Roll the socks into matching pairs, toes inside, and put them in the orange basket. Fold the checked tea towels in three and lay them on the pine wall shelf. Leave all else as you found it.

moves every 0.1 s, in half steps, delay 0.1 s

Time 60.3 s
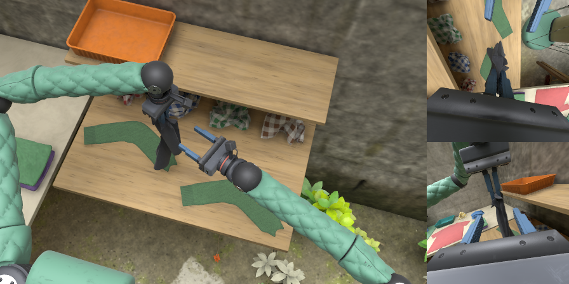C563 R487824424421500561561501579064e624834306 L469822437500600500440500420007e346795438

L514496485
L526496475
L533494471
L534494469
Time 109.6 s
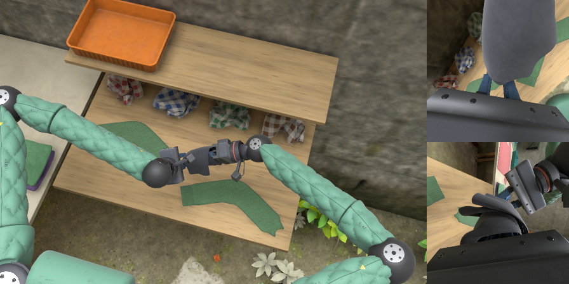C563 R491859422407538503463410476011e618810323 L483869426532576557519553418023e350812442

L498496499500500500497
L498496499
L498496499500500500497
L498498499
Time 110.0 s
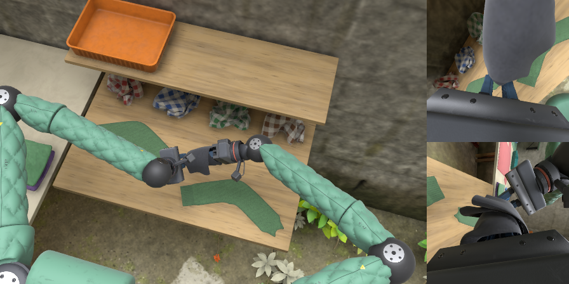C563 R491859422407538503463410476011e618811323 L483869426532576557519553418017e350811442

L498498499500500500497
hold
L498498499500500500497
hold
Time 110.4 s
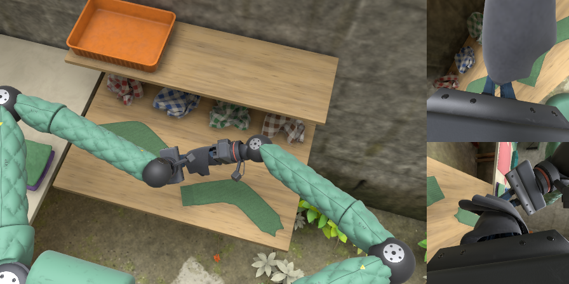C563 R491859422407538503463410476011e618811323 L483869427532576556519553417011e350811442

L497496497501500498497
hold
L498498499500500500500
hold
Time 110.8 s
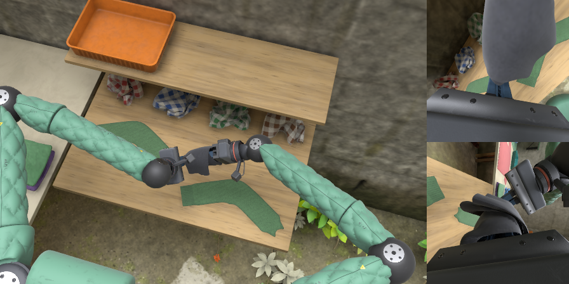C563 R491859422407538503463410476011e618811323 L483869426532576557519554418002e349812442

hold
hold
hold
hold
